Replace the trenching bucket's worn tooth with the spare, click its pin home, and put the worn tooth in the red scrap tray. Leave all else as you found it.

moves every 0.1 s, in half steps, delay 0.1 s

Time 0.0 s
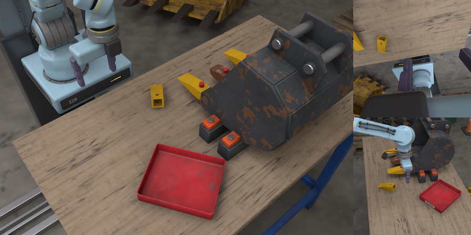C548 R458629408500600499422500437072e411561473

hold
R507504506
R519510515500500500492
R539518527
R557528539500500500493
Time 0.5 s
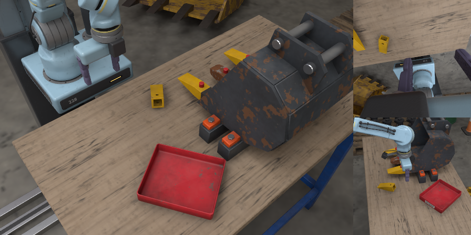C548 R461631410500600499422500437064e411561473

R571534551
R576536554500500500494
R578538554
R578536554500500500494
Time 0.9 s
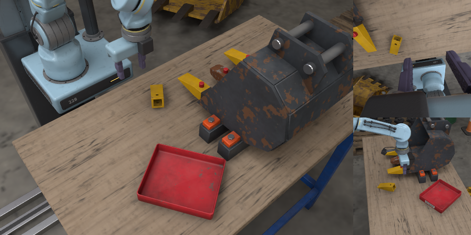C548 R476638421500600499422500437053e417562473

R578536556
R578538554500502500494
R578538554
R578538554500500500494
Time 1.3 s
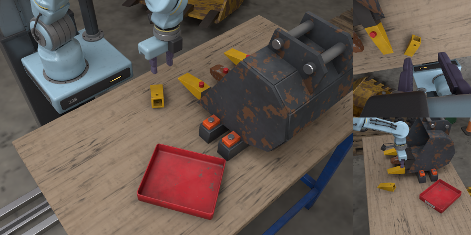C548 R493647434500600500422500438041e426565472

R578536554
R576538554
R576538554
R578538554
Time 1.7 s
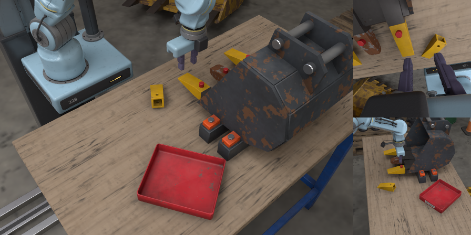C548 R513656447500600500422500438035e442572472

R580538555
R578538556500500500497
R574536553
R573536549
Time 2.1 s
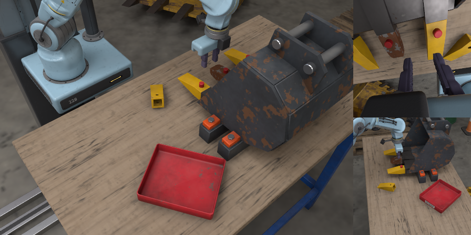C548 R530664460499600500422499438032e457581475

R559530540
R539520527
R519508515
hold
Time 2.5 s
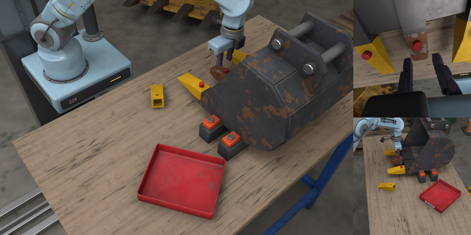C548 R539669466500600500422499438032e464587477

R502500500
R500500500
hold
R499512494
R502530482
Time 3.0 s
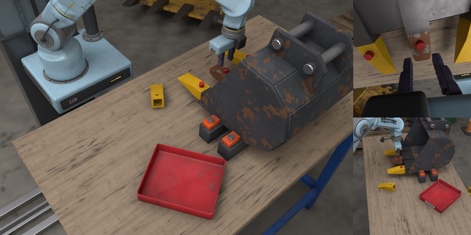C548 R539670466500600500422500438032e465588477

R500540480
R497536487
R495524495
hold
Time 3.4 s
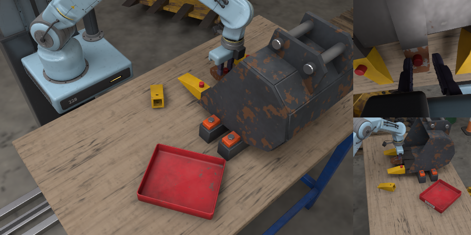C548 R539677463500600500422500438032e467590475

R500502500
R500500500500500500469
hold
hold
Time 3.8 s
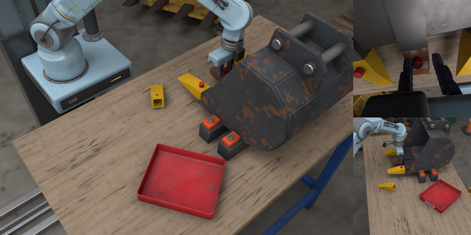C548 R539678463500600500422500438029e467591474

hold
hold
hold
hold
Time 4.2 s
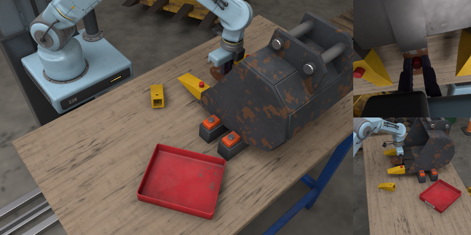C548 R539678463500600500422500438014e467591474

hold
R502488500
R502472500
R502446500
R502428502
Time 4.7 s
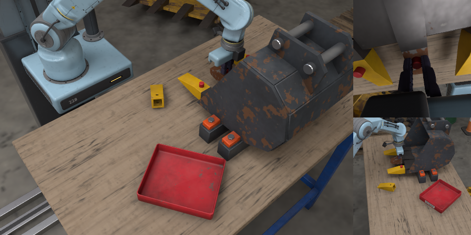C548 R539676463499600500422499438014e466589475

R500430510
R495454521
R492476545
R486496573
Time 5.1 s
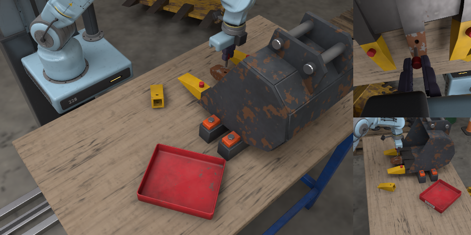C548 R539664465500600500422500438014e463585477

R486516591
R485534593
R484550589
R486558581
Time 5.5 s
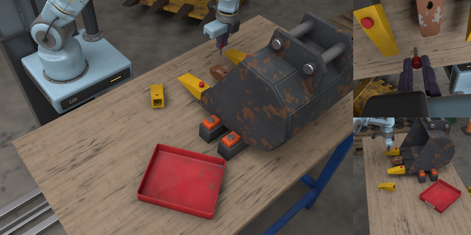C548 R535668486500600500422500438014e461583487

R490566565
R493568548
R497556524
R498538508
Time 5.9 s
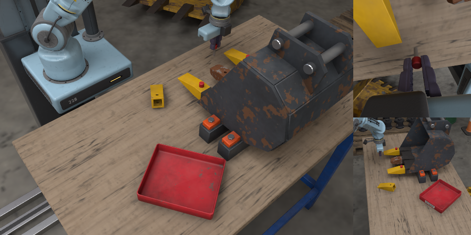C548 R533681498500600500422500438014e465585492

R498520500
hold
hold
R500508500
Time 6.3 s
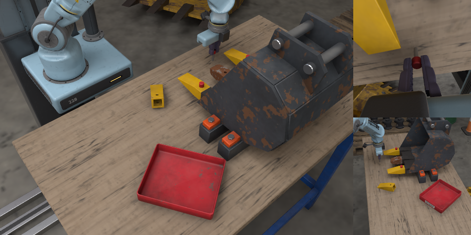C548 R533686499500600500422500438014e467587492

R500516500
R500512500
hold
hold
R500502500500500500514
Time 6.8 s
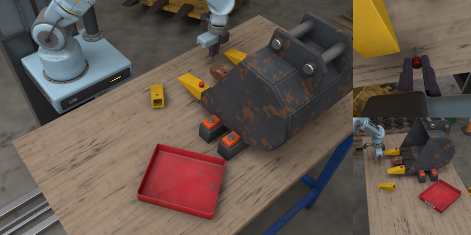C548 R533688499500600500422500438014e468588492

hold
hold
hold
hold
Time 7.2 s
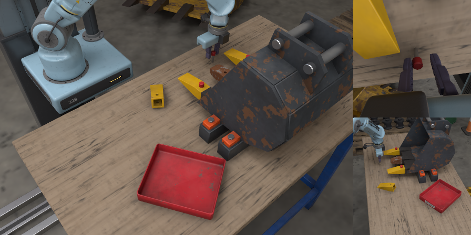C548 R533688499500600500422500438029e468588492

hold
R504498501
R505496503
R505486505
R504472501500498500506
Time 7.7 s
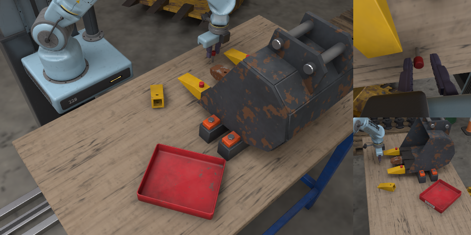C548 R533688500500600500422500438029e468589492

R503458488
R505452470500500500522
R512454439
R516464411500500500517
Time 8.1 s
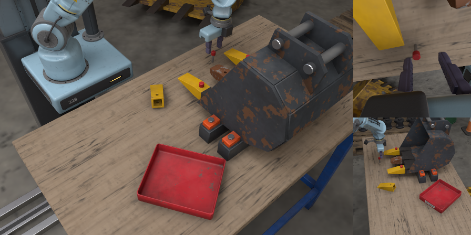C548 R535677493500600500422500437051e464585489

R519480398
R520492402
R515498423
R509498451
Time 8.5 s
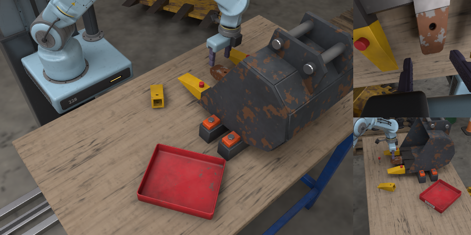C548 R539674472500600500422500437058e466588480

R505500477
hold
hold
hold
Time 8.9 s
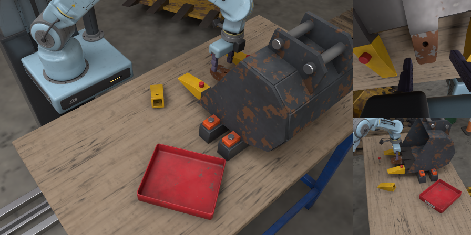C548 R540674469500600500422500437058e466589478

R507514489
R513530480
R510542482
R500544492
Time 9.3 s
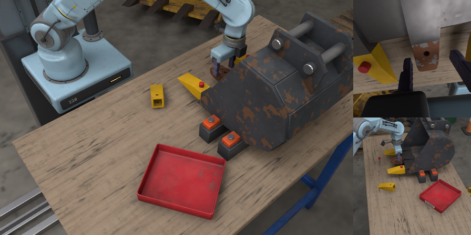C548 R541679467500600500422500437058e468591477

R495538497
R496528499
R498514500
hold
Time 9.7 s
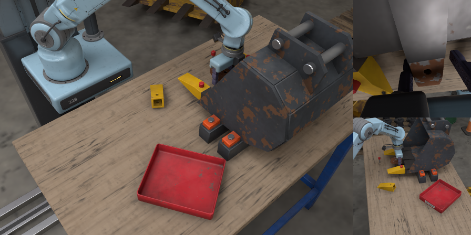C548 R541686466500600500422500437058e471594475

R500500500
R500500500500500500460
R500500500500500500460
R500500500500500500460
R500500500500500500460
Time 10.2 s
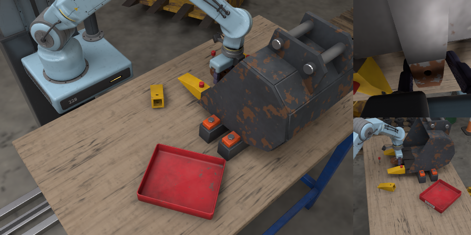C548 R541686466500600500422500437041e471594475

R500500500500500500490
R500500500500500500490
R500500500500500500490
hold
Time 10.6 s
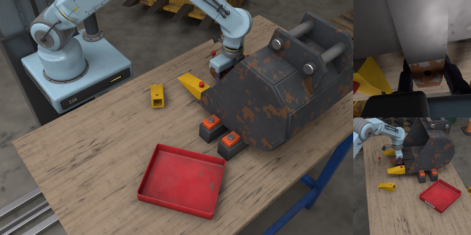C548 R541686466500600500422500437040e471594475

hold
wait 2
R491500512
R480500526
R468498544
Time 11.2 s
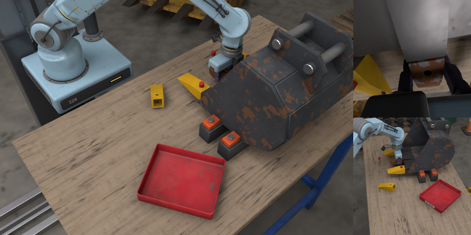C548 R539686469500600500422500437040e469593477

R458494552
R455484545500502500500
R457474527498504500500
R453460498496508499500
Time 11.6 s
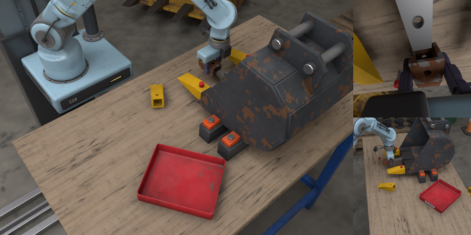C548 R531685477501600500421501438040e465587481

R451444471495510497500
R451442442495512497500
R455448424493512496500
R460458413493512496500
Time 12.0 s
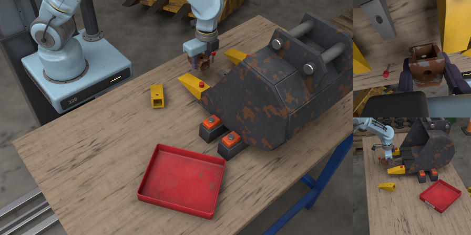C548 R519673466504600495416501445040e451575481

R463466408494510499500
R466478402494510499500
R471488399495510497500
R473498400495510497500
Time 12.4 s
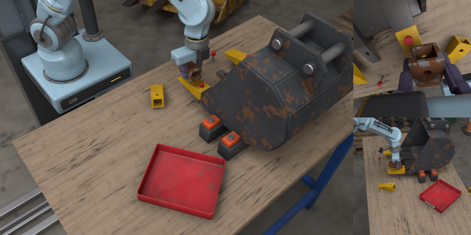C548 R512669445507599490412501452040e445573475

R475508400494508499500
R477516401494508499500
R481520402494508499500
R483520400496506499500e506524444
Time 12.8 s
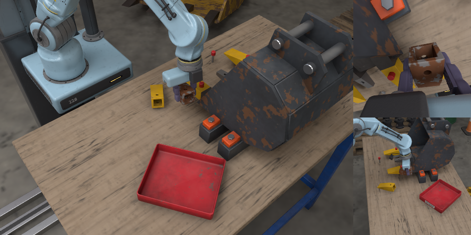C548 R508671426507599486410501457040e445575468

R485522402496506499500e505528442
R485520400496506499500
R487518401496506499500
R488516399
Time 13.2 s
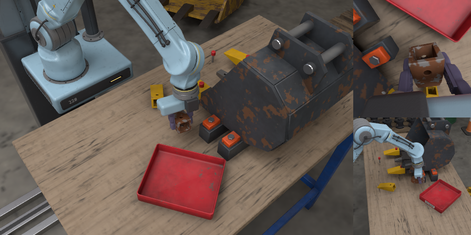C548 R505677401508598482408500462040e447583453

R490516399498502500500
R491514404498502500500
R493510412498502500500
R494506435
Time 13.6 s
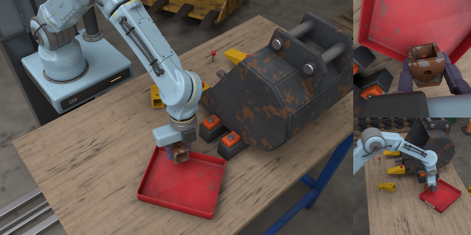C548 R503681379508598481407501463040e448593440

R497502460
R500498484
hold
hold
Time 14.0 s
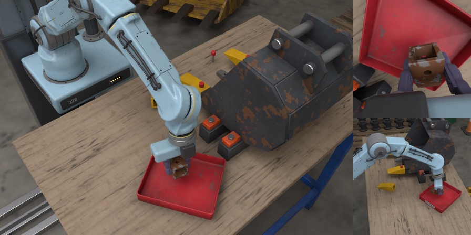C548 R502682373508598481407501463040e448596436

R500496502
R500498500
R500512500
R498530502
R498542502500502502500
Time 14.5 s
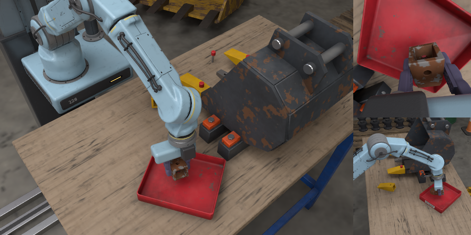C548 R502686373508598481407501463040e449597435

R500544502
R500536502
R498520500
R498506500
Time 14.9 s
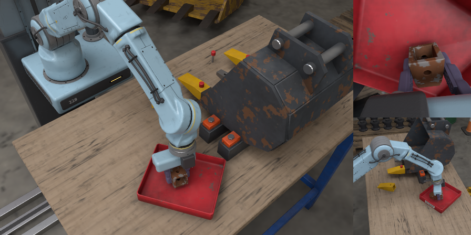C548 R502694373508598481407500464040e451600434

R500504500500500500516
hold
hold
hold
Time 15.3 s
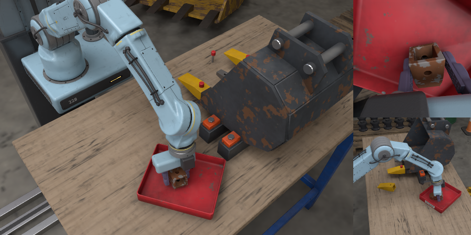C548 R502694373508598481407500464057e451601434

hold
hold
R502494502
R503484505
R504464511
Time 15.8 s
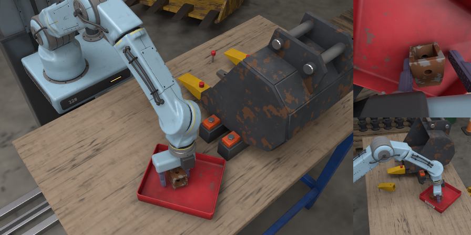C548 R503693374508598481407500464056e451600434

R503448515
R496440526500504500500
R491446541500508500500
R487456569500512500500
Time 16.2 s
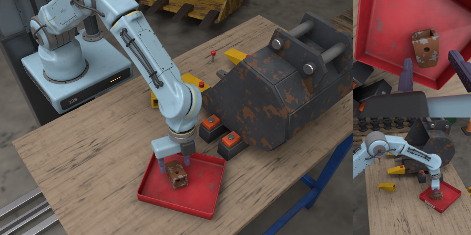C548 R502682378507598480406500466056e449595439

R483470593500516500503
R481484604500516500500
R480494608502516502500
R478502608502514502500
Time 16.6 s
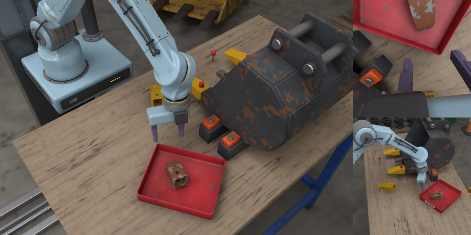C548 R498677402505598480402500478059e446580457

R480506608500514500500
R480508608500512500500
R480510606500510502500
R480510606500508502500
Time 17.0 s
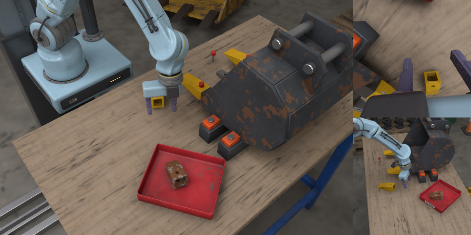C548 R493679425503598479401500487059e444573472

R480510606500508500500
R481510604500506500500
R485510597502504500500
R487508575
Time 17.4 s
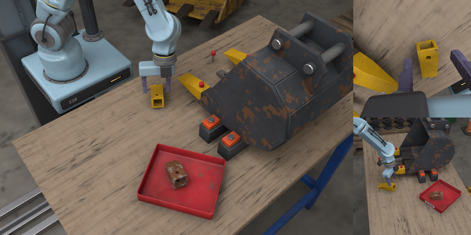C548 R489681446502598479400500492059e442570482

R494504546500502500500
R497502522
hold
hold
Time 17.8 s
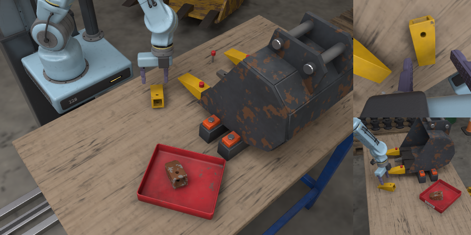C548 R487682454502598479400500493059e440568488

hold
R500508490
R500516480500498500500
R501526467
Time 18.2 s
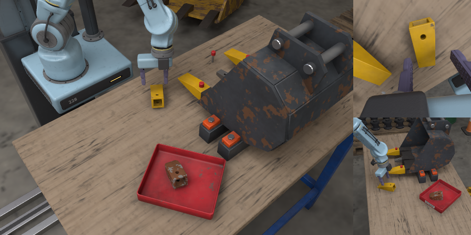C548 R488683452502598479400500492059e442569487

R500532463500498500500
R498542471
R498546483
R496538491
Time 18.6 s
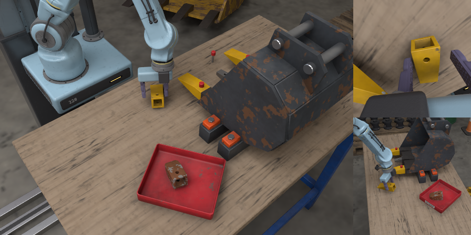C548 R487691446502598479400500491059e447573482

R495526495
R497514497
hold
R500500500
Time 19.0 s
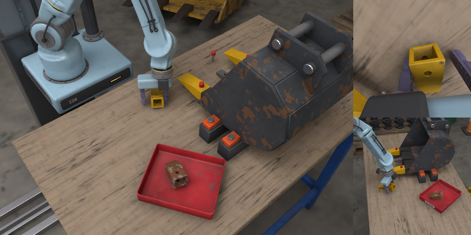C548 R487696445502598479400500491059e452576480

R500500500500500500460
R500500500500500500460
R500500500500500500460
R500498500500500500460
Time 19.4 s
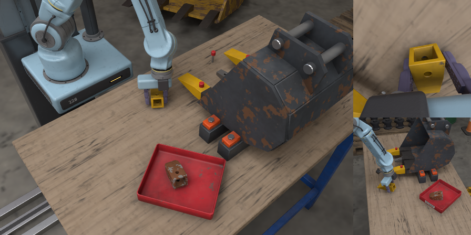C548 R487696445502598479400500492041e452576480

R500498500500500500490
R500498500500500500490
R500498500500500500490
hold
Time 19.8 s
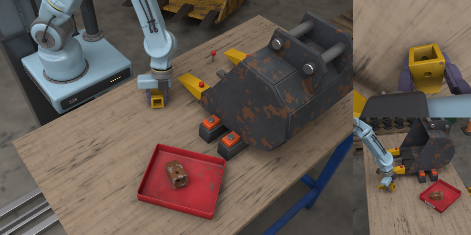C548 R487696445502598479400500492040e452576480

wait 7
R502482502
R503464505502496500500
R511442517506488501500
R525426528508480502500
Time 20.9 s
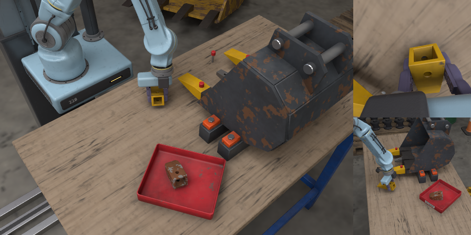C548 R487692446503598479400500490040e449574481

R539424544510474502500
R553436555512472503500
R562454561511472505500
R569466567509472504500
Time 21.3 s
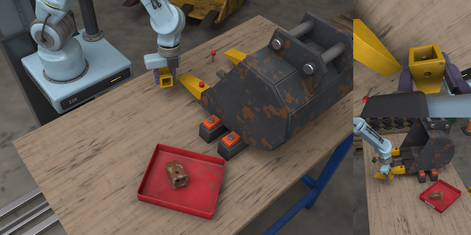C548 R495678454504599486404500473040e440569482

R574482566509474504500
R578494564509476504500
R578512556509476504500
R577528548507476504500
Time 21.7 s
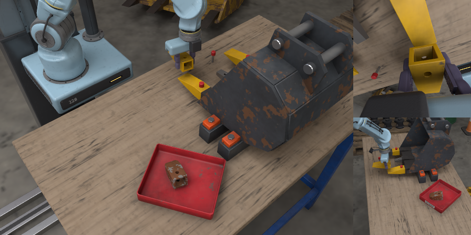C548 R511674469503600493411500454040e446572484

R572540535507480504500
R564544525505482503500e563554483
R546536512503486503500
R529524507503492503500
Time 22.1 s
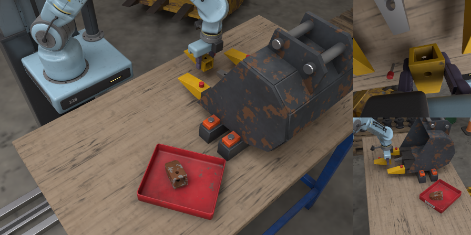C548 R527682478501600499420500440040e461583482

R512508503
hold
hold
hold
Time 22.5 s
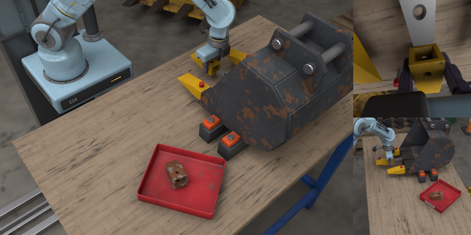C548 R531686478501600500422501438040e465587481

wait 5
R503498495
R511498488502500502500
R517498479
R520496476500500502500
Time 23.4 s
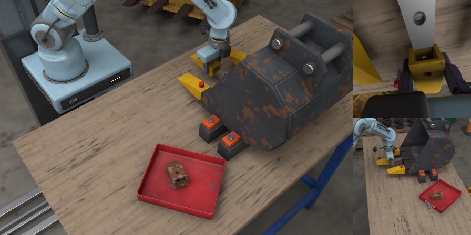C548 R533686477500600500422500438040e466589480

R523496468
R526496465
R524496464
R521496472
